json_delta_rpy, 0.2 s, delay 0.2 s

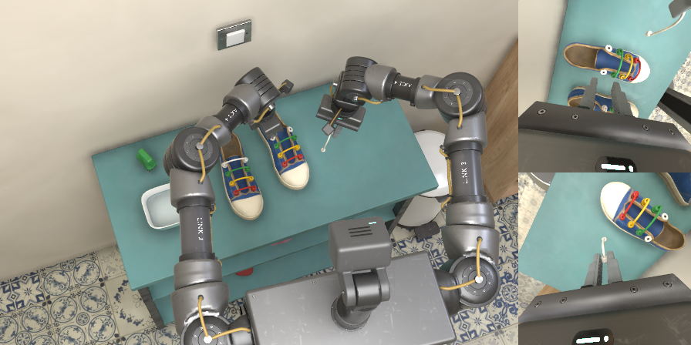R 584 -165 951, -3 13 -99, 53 84 9, 10. L 627 -8 956, 5 -20 -98, -97 -25 0, 26. Base. Camera -175 261 2674, 37 -11 -92, -23 -97 3

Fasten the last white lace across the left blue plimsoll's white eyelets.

{"right": {"position": {"x": 12.8, "y": 19.1, "z": 28.1}, "rotation": {"roll": 4.9, "pitch": 4.4, "yaw": -8.2}, "grip": 0.00}}
